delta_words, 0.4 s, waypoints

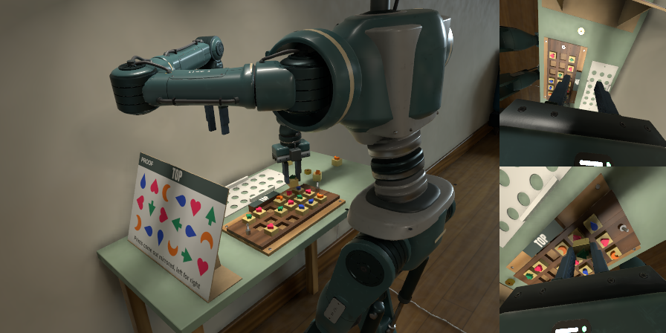R 88 534 1107, 0 100 0, 95 0 30, 28. L -115 307 991, -1 100 0, -69 0 73, 46. Base. Camera 628, -4 40 92, 100 9 0

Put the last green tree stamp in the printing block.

R left 45 down 6 near 140 ccw 20 close 2 L right 0
